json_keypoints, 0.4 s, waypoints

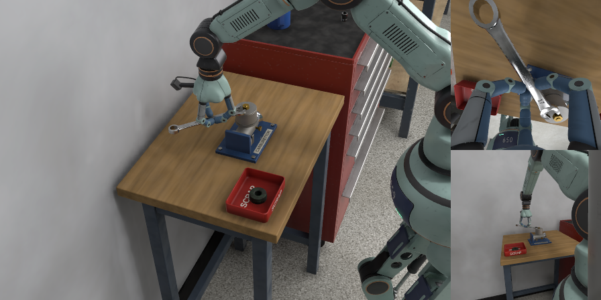R 531 -205 117, 2 -1 -100, -65 -76 -1, 11, tips 0 -9 133, 21 12 133, -7 3 133. Base. Camera 538 982 1054, -2 -75 -66, -100 7 -5
{"arm": {"points": [528.2, -204.3, 236.7, 540.5, -193.6, 116.9, 520.5, -217.1, 116.7], "thumb": [0.0, -8.6, 132.9], "index": [20.7, 12.0, 132.8], "middle": [-7.2, 2.7, 132.8]}, "base": [0.0, 0.0, 0.000]}

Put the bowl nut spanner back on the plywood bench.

{"arm": {"points": [527.4, -206.4, 249.2, 536.3, -199.9, 129.3, 523.3, -215.0, 129.1], "thumb": [0.0, -5.0, 130.5], "index": [15.4, 9.2, 129.8], "middle": [-2.1, 0.8, 129.4]}}
